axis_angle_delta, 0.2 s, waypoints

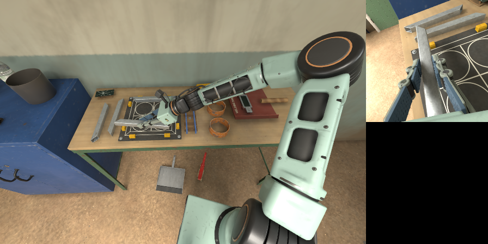R 350 441 913, -15 81 -57, 98 18 0, 24. Base. Camera -8 154 1453, 59 16 -79, 26 -97 0

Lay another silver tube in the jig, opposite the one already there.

position: 0.2 -2.4 -1.4; rotation: -0.04 -0.05 1.00 5.7; gripper: 1.5
